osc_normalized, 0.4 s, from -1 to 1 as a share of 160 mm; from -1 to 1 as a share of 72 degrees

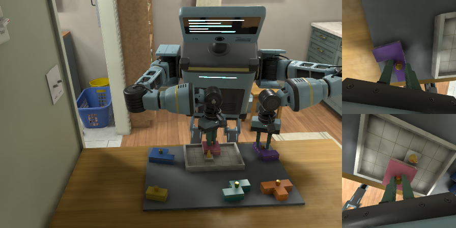R 399 -14 72, 0 1 -100, 70 -71 0, 14. L 380 200 61, 1 0 -100, -17 -98 0, 28. Base. Camera 1399 -6 737, -87 -15 -47, -16 99 -3

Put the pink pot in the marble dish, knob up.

[0.000, 0.000, -0.041, 0.000, 0.000, 0.000, 0.99, -0.002, 0.000, -0.012, 0.000, 0.000, 0.000, 0.49, 0.000, 0.000, 0.000]
